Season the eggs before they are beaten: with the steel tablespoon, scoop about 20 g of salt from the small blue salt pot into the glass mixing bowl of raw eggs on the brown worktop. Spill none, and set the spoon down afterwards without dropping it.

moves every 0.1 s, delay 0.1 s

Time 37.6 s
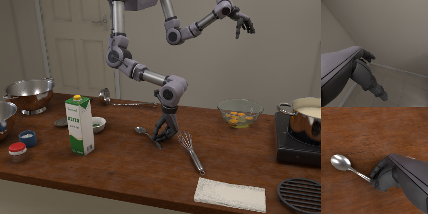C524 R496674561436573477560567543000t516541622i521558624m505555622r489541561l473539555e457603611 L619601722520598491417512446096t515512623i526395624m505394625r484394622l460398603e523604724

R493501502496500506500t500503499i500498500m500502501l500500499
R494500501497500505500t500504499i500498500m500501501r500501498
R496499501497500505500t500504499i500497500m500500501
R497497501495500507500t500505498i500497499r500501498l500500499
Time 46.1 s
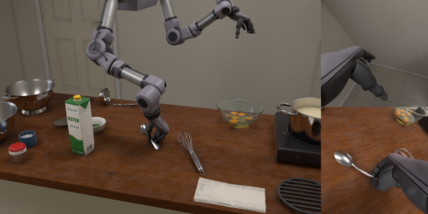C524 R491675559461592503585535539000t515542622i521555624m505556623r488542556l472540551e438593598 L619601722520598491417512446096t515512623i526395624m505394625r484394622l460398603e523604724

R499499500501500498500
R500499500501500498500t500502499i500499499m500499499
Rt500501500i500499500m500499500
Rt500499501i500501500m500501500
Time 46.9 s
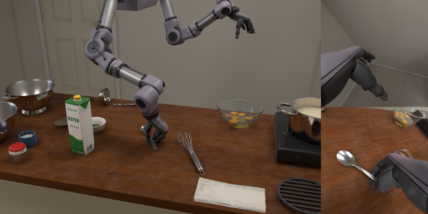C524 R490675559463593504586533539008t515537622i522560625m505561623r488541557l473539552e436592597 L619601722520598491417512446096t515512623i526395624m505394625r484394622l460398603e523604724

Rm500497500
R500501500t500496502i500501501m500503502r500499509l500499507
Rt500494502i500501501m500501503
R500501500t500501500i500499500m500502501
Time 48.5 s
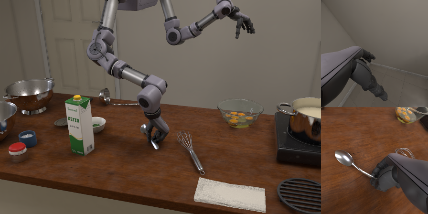C524 R491676559458591502584538539000t515541622i521555624m505555623r488541559l473538554e438594599 L619601722520598491417512446096t515512623i526395624m505394625r484394622l460398603e523604724

Rm500496499r500501498l500501498
hold
R499501500500500502500
R500501500497500508500t501510496i500494498r500501499l500501498
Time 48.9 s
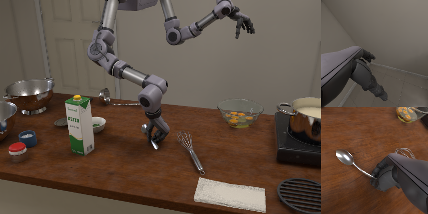C524 R491675559457590501584539538000t515541622i521555624m505555623r488542557l472539552e439594599 L619601722520598491417512446096t515512623i526395624m505394625r484394622l460398603e523604724

R501501501494500514500
R503500502493500516500
R502500502493500517500
R501501502493500517500
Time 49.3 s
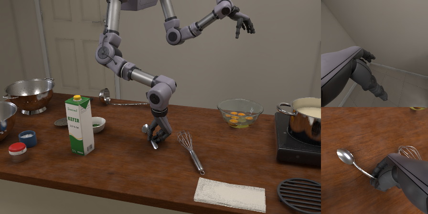C524 R491675559441581494575557534000t515541622i521554624m505554623r488543556l472540550e446598603 L619601722520598491417512446096t515512623i526395624m505394625r484394622l460398603e523604724

R501501502493500516500
R499500501495500512500
R497499500496499508500
R494498499496499509500
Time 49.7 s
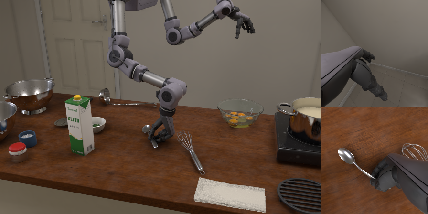C524 R491674559427567488562573528000t515541622i521554624m505554623r488543556l472540550e457602609 L619601722520598491417512446096t515512623i526395624m505394625r484394622l460398603e523604724

R494495498495500512500t501508498i500496499
R494492498494500515500t501506498i500497499
R493491497492500517500t501508497i500495498
R494488498492500518500t501510497i500494498m500496498
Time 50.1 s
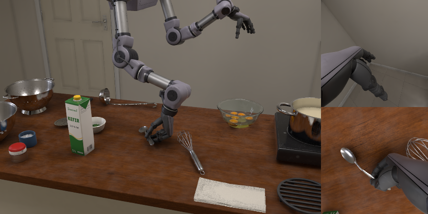C524 R488671558418554483550583523000t515541623i521555624m505554623r488543556l472540550e463603611 L619601722520598491417512446096t515512623i526395624m505394625r484394622l460398603e523604724

R496484499493500517500t501510496i499493498
R498483499493499515500t501511496m500496498
R500485500494499513500i499491497
R500488500496500509500t500511496i499490496
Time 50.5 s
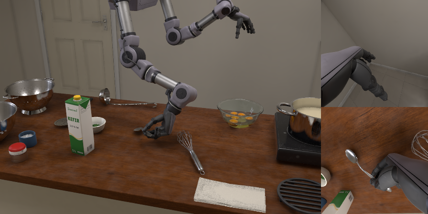C524 R486664557407531478528595513000t516542623i521556625m505553623r488543556l472540550e471603614 L619601722520598491417512446096t515512623i526395624m505394625r484394622l460398603e523604724

R500492500498500505500
R500496500499500503500
hold
R500500500
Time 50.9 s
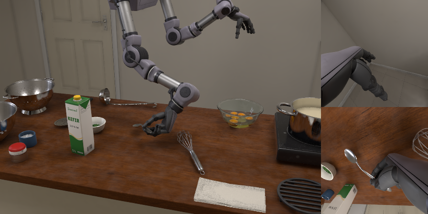C524 R486660557405521477519598508000t515542623i521555625m505553623r488543556l472540550e474603615 L618601722520598491417512446096t515512623i526395624m505394625r484394622l460398603e523604724

hold
hold
hold
R502497498500499500500t501515494i499489496m500495498l500500501
R504494497499498500500t503525488i499484493m500490495
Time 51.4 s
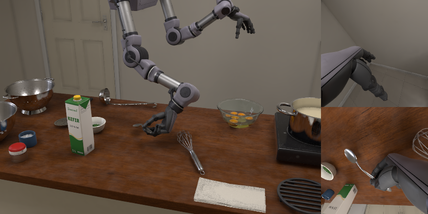C524 R486660557405521477519598508000t515542623i521555625m505553623r488543556l472540550e474603615 L619601722520598491417512446096t515512623i526395624m505394625r484394622l460398603e523604724

R507489493497497499500t503528485i499482492m500488494
R511484490496495498500t503529485i498481491m500488493
R516479486494493498500
R521475483492491497500
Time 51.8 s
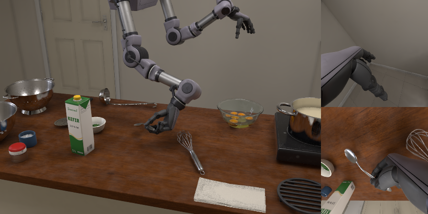C524 R489656554406521472520598506000t515543623i521555625m505552623r488543556l472540551e474603615 L618601722520598491417512446096t515512623i526395624m505394625r484394622l460398603e523604724

R526472480491489496500l500500499
R528470479491488495500
R530470481490487494500
R531471484489486494500
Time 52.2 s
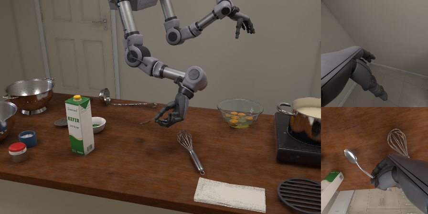C524 R500644545414522455527596497000t515543623i521555625m505552623r488543556l472540551e476602615 L619601722520598491417512446096t515512623i526395624m505394625r484394622l460398603e523604724

R532474488490486493500
R533474491490486492500
R533474496491487492500
R533476501491486491500
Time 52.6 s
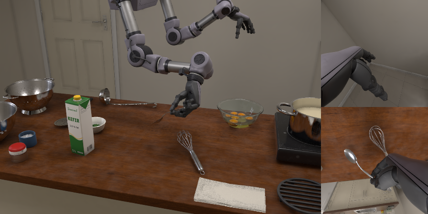C524 R513633539426523437537592490000t515543623i521555625m505552623r488543556l472540550e479602617 L619601722520598491417512446096t515512623i526395624m505394625r484394622l460398603e523604724

R534477505491486490500
R533478510492486490500
R534479514493486490500
R534482517493486490500
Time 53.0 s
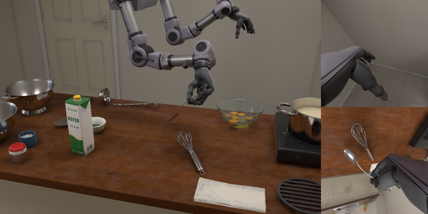C524 R530621540447523419555583487000t515543623i521555625m505552623r488543556l472540550e481604624 L619601722520598491417512446096t515512623i526395624m505394625r484394622l460398603e523604724

R532486518494487490500
R528489518495489491500
R523492516496491492500
R518496513497493494500t503525488i499482492m500489495
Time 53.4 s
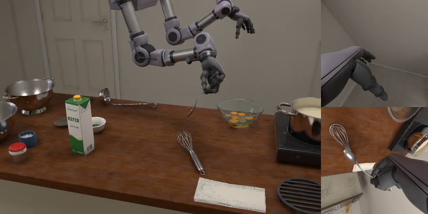C524 R545614548466522408568573492000t515543623i521555625m505552623r488543556l472540550e483606633 L619601722520598491417512446096t515512623i526395624m505394625r484394622l460398603e523604724

R511499508498495496500t502518492i499486494m500493496r500500499
R506500504499497498500
R503500502m500492496
hold
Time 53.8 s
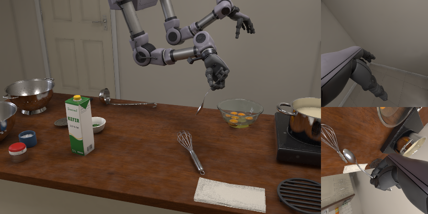C524 R551613552475521405574568496000t515542623i521555625m505553623r488543555l472540550e483606638 L618601722520598491417512446096t515512623i526395624m505394625r484394622l460398603e523604724

hold
hold
B498500500
B493498500
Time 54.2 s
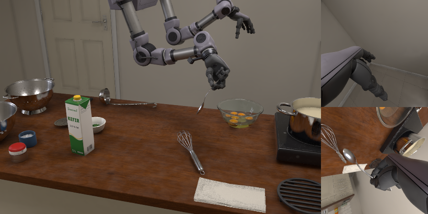C524 R551613552475521405574567496000t515542623i521555625m505553623r488543555l472540550e484606638 L619601722520598491417512446096t515512623i526395624m505394625r484394622l460398603e523604724

B486496500
B478494500
B470493500
B463491501
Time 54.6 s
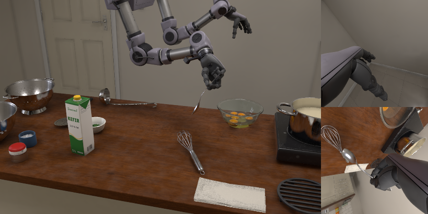C524 R546613553475521405574567496000t515542623i521555625m505553623r488543555l472540550e478606639 L613601723520598491417512446096t515512623i526395624m505394625r484394622l460398603e517604725

R498501500 B457489501
B452488500
B446487500
B442485501
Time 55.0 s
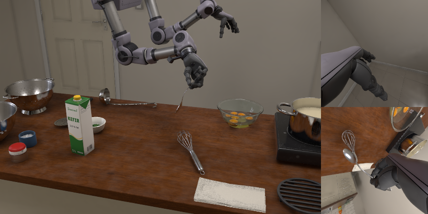C524 R527613556475521405574567496000t515542623i521555625m505553623r488543555l472540550e459606642 L594601726520598491417512446096t515512623i526395624m505394625r484394622l460398603e499604728

B439484501
B436484501
B432483501
B431483501
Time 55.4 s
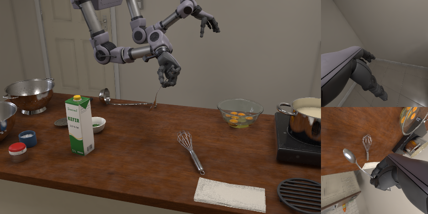C524 R500613561476521405574567496000t515542623i521555625m505553624r488543555l472540550e432606647 L567601731520597491417512445096t515512623i526395624m505394625r484394622l460398603e471604732

B430483500
B431483500
B433483501
B436483501
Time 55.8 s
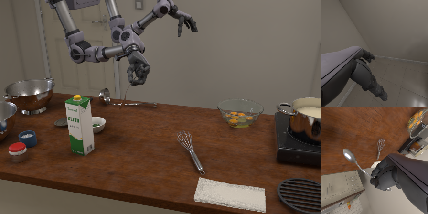C524 R473613566476521405574568496000t515542623i521555625m505553624r488543555l472540550e402606652 L540601736520598491417512445096t515512623i526395624m505394625r484394622l460398603e441604738

B439484501
B443486501
B447487501
B453488500
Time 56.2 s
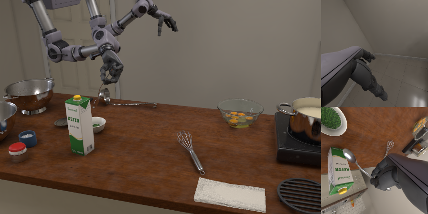C524 R442613571476521405574567497000t515542623i521555625m505553624r488543555l472540550e374606656 L509601741520597491417512445096t515512623i526395624m505394625r484394622l460398603e413604742

B459490500
B465492500
B472493500
B479495500
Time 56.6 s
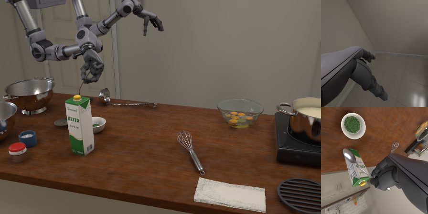C524 R425613574476521405574568497000t515542623i521555625m505553624r488543555l472540550e355606660 L491601744520598491417512445096t515512623i526395624m505394625r484394622l460398603e394604745

B487497500
hold
hold
hold
